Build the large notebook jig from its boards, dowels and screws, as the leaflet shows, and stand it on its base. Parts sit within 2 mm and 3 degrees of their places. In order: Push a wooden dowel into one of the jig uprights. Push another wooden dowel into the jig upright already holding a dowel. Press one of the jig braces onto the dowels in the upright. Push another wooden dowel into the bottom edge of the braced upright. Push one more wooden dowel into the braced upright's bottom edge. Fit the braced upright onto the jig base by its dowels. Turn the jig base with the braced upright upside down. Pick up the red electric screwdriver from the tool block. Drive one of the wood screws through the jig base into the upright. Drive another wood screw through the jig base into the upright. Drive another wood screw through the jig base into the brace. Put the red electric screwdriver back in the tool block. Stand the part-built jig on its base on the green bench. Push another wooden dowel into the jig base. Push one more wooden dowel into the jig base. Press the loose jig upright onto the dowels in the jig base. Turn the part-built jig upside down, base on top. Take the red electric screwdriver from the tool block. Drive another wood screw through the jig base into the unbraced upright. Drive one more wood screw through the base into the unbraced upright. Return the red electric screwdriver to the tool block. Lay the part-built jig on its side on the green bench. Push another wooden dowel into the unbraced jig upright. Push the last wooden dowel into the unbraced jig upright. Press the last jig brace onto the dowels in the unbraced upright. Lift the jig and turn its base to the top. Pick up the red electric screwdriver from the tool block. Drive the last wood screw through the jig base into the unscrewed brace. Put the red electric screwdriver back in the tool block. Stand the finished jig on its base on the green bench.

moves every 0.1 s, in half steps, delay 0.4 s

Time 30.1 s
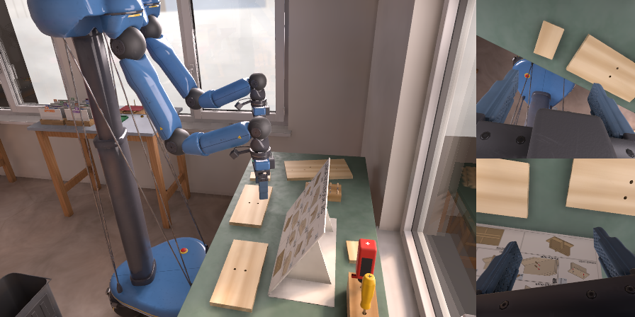C527 R509665509500600500493500600094e437626537 L513652605500600500507500400094e443618636

hold
R505494496500498500500
R514486487498496499500
R526472471496492500500
R541458456493488501500
R551446443491486500500
R558438435490484502500
R557434428490482502500
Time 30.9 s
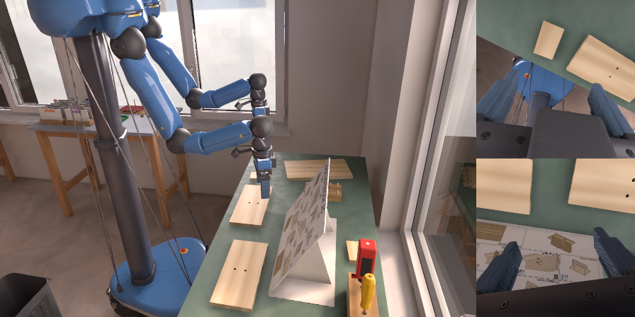C527 R513661506500600498489502599094e441625535 L513653605500600500507500400094e443618636

R555432427490480502500
R551430427487480503500
R547428425487480503500
R543426425488480505500
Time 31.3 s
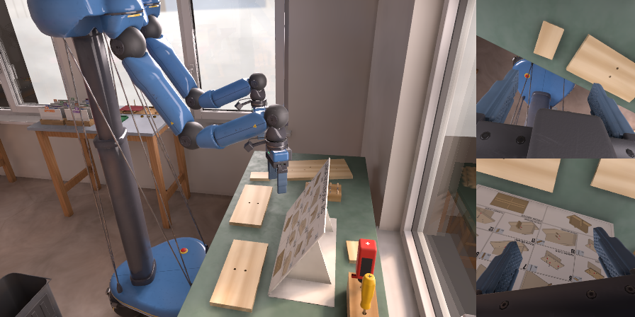C527 R525648492500600492477508597094e456615527 L513653605500600500507500400094e443618636

R539424423488480505500
R533424422488478505500
R528422422487478507500
R524418422487478509500
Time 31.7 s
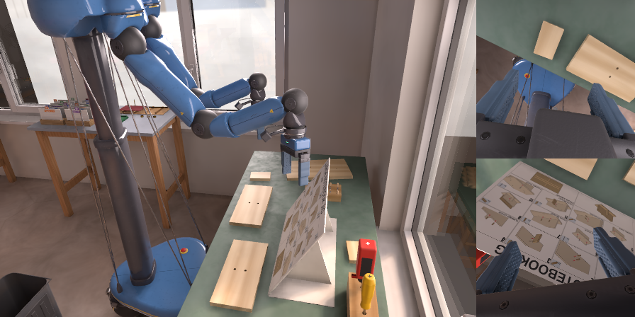C527 R536633475498599483462515591094e469600518 L513653605500600500507500400094e443618636

R518416421488478510500
R510420427488478510500
R504426435488480510500
R500442451491484509500
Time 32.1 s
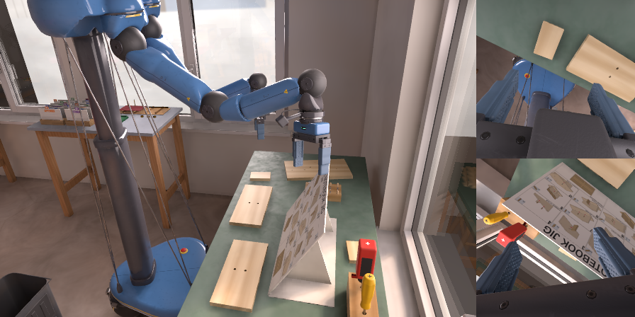C527 R543615458496596474446520582094e478582510 L513653605500600500507500400094e443618636

R498460468495488506500
R499478484
R501492494
hold
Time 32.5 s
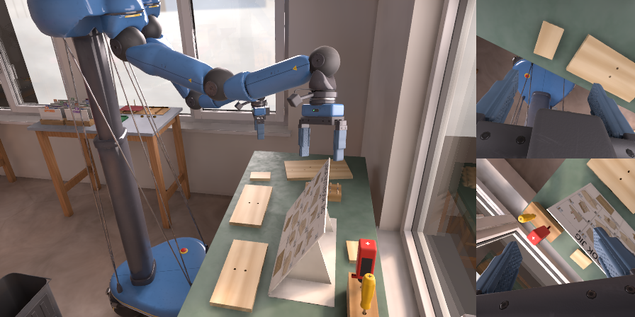C527 R544600444493594466432521571094e482564503 L513653605500600500507500400094e443618636

hold
hold
R497504501 L498502499
R497514501e499520502 L497514501e500516500
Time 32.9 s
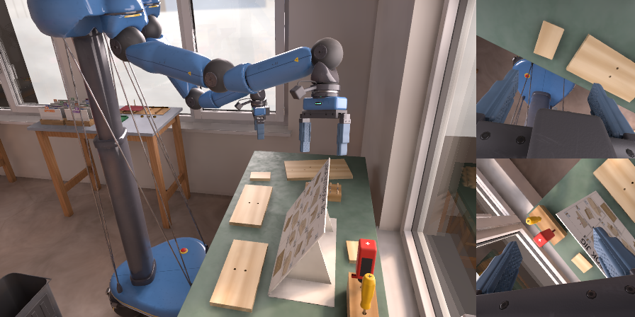C527 R545597441493593465430521569094e482561502 L513653605500600500507500400094e443618636

R499528502e500532500 L499528502e500532500
R500542500e500542500 L500540500e500540500
R502550501e499546502 L503550499e497542501
R500550500e499546502 L500550500e497542501
R500540500e500540500 L500542500e500540500
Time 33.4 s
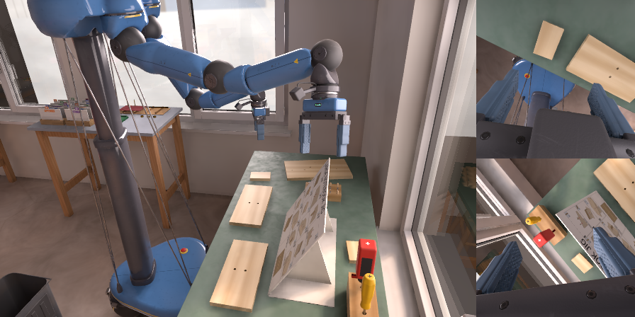C527 R544599441493593465431521569094e482565502 L513655605500600500507500400094e443621636

R498534499e500538500 L500536500e500540500
R498538499e500540500 L497538501e500540500
R500538500e500540500 L497538501e500540500
R500540500e500542500 L500542500e500540500
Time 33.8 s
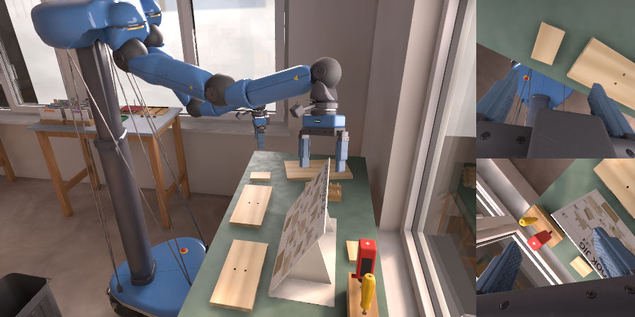C527 R544610441493593465431521569094e482575503 L513666605500600500507500400094e443631636

R500540500e500542500 L500540500e500540500
R500538500e500540500 L500538500e500540500
R499530502e502536501 L500532500e503538499
R499518502e502528501 L500518500e503530499
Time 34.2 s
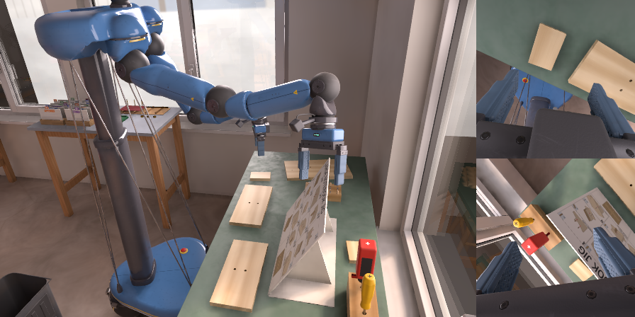C527 R544619441493593465431521569094e482583502 L513675605500600500507500400094e443640636

hold
hold
hold
hold
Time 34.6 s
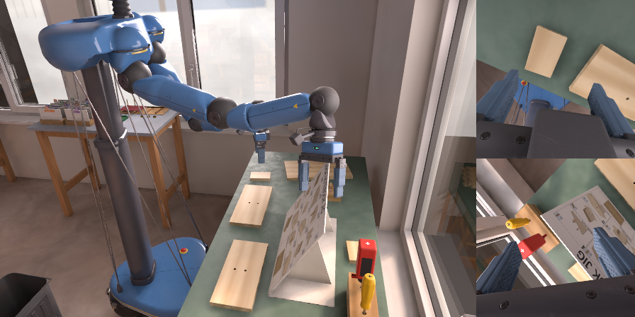C527 R544627441493593465431521569094e482591502 L513683605500600500507500400094e443648636

hold
R504504513503502495460
R510510532504504488460
R518516561506510479460
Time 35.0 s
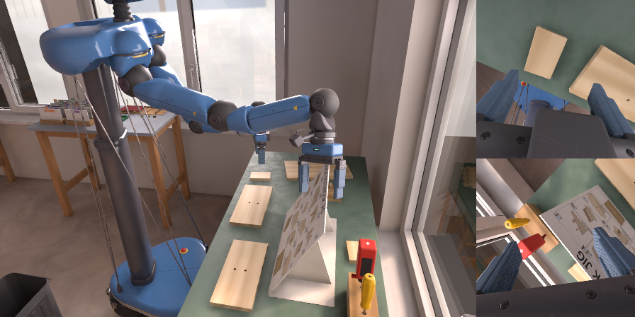C527 R544627441493593465431521569094e482591502 L513682605500600500507500400094e443648636

R524522584510514471460
R526524603514514469460 L499500502
R526524612516516468460
R523522617517516471463
